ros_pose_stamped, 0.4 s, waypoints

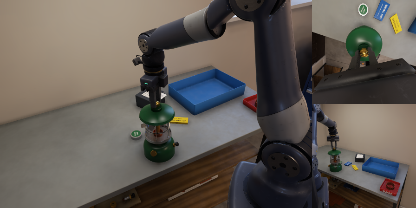R 464 -182 254, 1 0 -100, -16 -99 0, 25. Base. Camera 232 449 710, 28 -77 -57, -95 -31 -6
pose: {position: {x: 0.4637, y: -0.1824, z: 0.2542}, orientation: {x: 0.997, y: -0.083, z: 0.004, w: 0.000}}
gripper: {position: 0.0249}
base: {forward: 0.0000, left: 0.0000, turn_left: 0.000}

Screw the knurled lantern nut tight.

pose: {position: {x: 0.4623, y: -0.1843, z: 0.2533}, orientation: {x: 0.975, y: 0.224, z: 0.003, w: -0.001}}
gripper: {position: 0.0399}
base: {forward: 0.0002, left: 0.0002, turn_left: 0.000}
